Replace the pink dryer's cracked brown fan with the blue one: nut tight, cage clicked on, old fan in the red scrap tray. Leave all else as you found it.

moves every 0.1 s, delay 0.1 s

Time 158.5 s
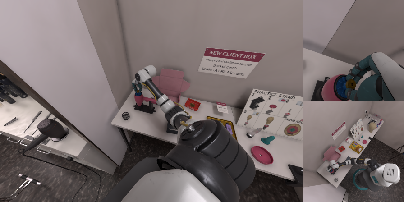C547 R474629399500600500424500565014t514531624i524559626m506560625r490541558l479539553e533608321 E455547

R500498499500559500500
R500498499500559499500l500501499
R500498498500560499500
R500498498500559498500r500502499
R500498498499559498500
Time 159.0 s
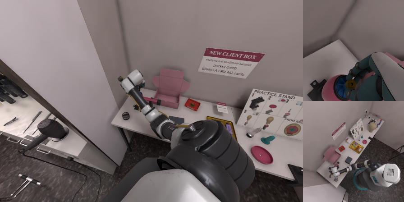C547 R475629399499600500511500599014t515531624i524559626m506560625r490541556l478541551e512613312 E455547

R499498498499558499500
R499498498500557499500
R499497498500542499500
R500497497
hold
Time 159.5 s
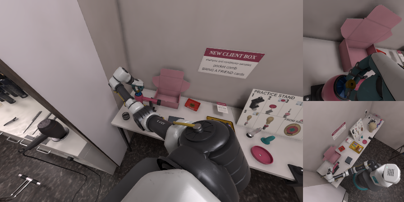C547 R475630399500600500585500553014t514530624i524558626m506559625r490543556l478541551e492599317 E455547

R500497497500501500500t503513496i498491497m500495498
Rt503511497i498492497m500496498
hold
Rt502508498i499494498m500497499
R499498499500499500500t500502500i500498500m500499500
